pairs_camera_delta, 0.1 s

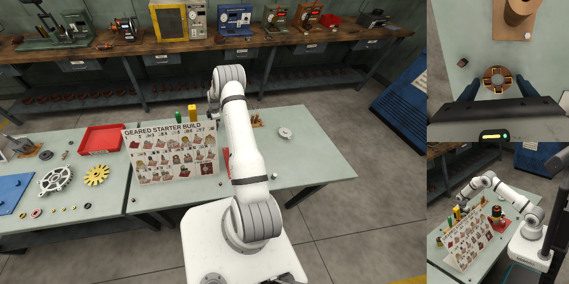R 4 -120 1049, 0 60 80, 28 77 -57, 82. Base. Head -15 53. Camera 782, 0 -60 -80

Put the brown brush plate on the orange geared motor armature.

position x=+0 y=+0 z=+0 rotation rx=+0.0 ry=-0.2 rz=+0.2 | base forward=+0 left=+0 turn_left=+0.0 | head pan=+0.1 tilt=+0.0
